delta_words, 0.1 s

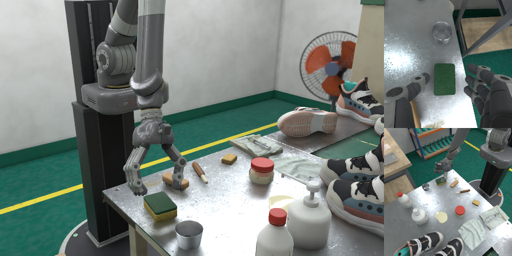R -88 487 855, 11 88 -46, -90 -10 -42, 83, tips 0 -55 176, 30 52 178, 0 52 178, -30 52 178. Camera 1351, 0 35 94, 100 -1 0

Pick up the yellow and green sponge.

R right 1 down 26 away 1 tipaway 0 open 1t500501500i500500500m500500500r500500500
